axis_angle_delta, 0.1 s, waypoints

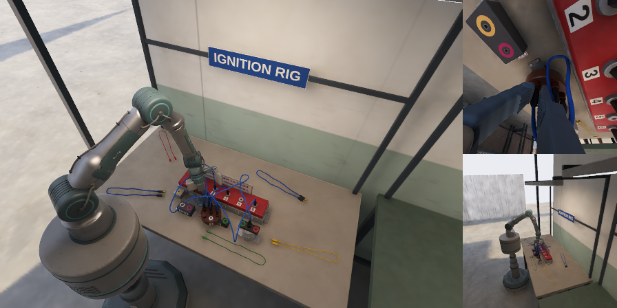R 276 -390 94, -38 -22 -90, 41 -91 6, 12. Base. Camera -422 -559 1179, 70 4 -71, 7 -100 2

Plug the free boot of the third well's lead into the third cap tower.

position: -0.1 0.0 -0.6; rotation: -0.96 -0.19 -0.22 0.6; gripper: 0.0
